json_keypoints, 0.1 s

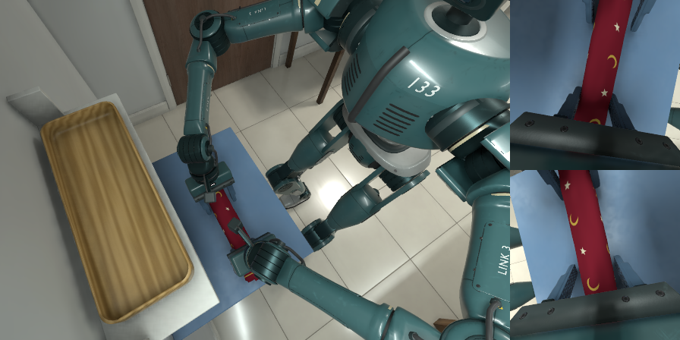R 462 -49 793, -6 37 -93, 100 0 -6, 67. L 463 90 797, 6 -36 -93, -100 0 -7, 48. Base. Camera 528 186 1503, -26 -35 -90, -87 49 5
{"right": {"points": [469.3, -93.1, 904.4, 418.4, -49.1, 795.8, 505.6, -48.8, 790.3]}, "left": {"points": [455.0, 132.9, 908.7, 428.6, 89.7, 794.7, 496.5, 89.9, 799.2]}, "base": [0.0, 0.0, 0.000]}

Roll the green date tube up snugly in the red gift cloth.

{"right": {"points": [449.3, -92.7, 903.9, 417.6, -48.9, 788.2, 504.5, -48.6, 797.5]}, "left": {"points": [473.1, 132.9, 907.8, 432.3, 88.9, 799.9, 490.5, 89.1, 793.6]}, "base": [-0.1, -0.2, 0.000]}
